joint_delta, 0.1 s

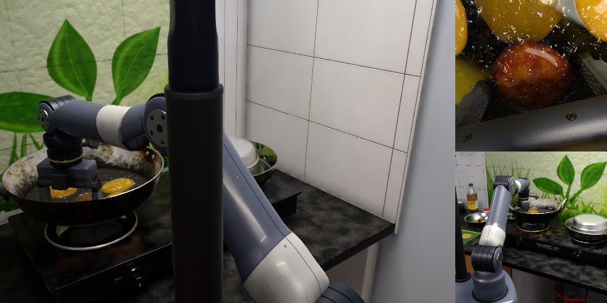R joints -60 49 45 0 85 60, 359 513 154, 0 1 -100, 0 -100 -1, 101. Torso joints 518. Camera -438 79 639, 92 11 -37, 12 -99 1

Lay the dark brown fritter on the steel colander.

R500500501500500500460
